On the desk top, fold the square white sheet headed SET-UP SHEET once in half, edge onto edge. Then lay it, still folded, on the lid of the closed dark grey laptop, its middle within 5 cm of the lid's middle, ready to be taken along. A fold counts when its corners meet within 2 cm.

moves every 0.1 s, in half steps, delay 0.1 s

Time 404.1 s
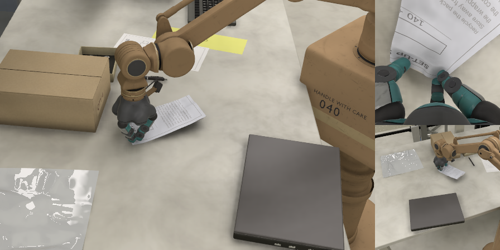C539 R478726514501600498544498410036t500436619i509505620m491505620e569631550

Rt500516501m499500501
hold
hold
Rt500512499
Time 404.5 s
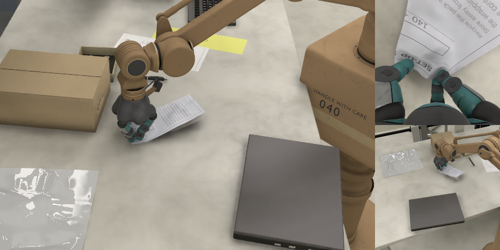C539 R477726515500600499544498410031t500444620i510506620m490506620e569631550

Rt500517497
hold
Rt500505499
Rt500497501
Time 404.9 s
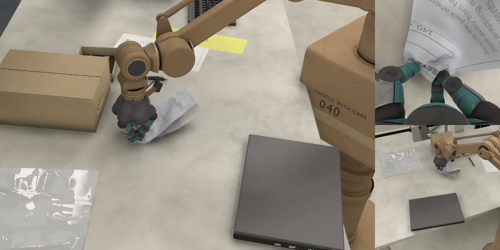C539 R478726514501600498544498410023t500457619i510506620m491505620e569631550

hold
Rt500496501i501500500
Rt500496501
hold
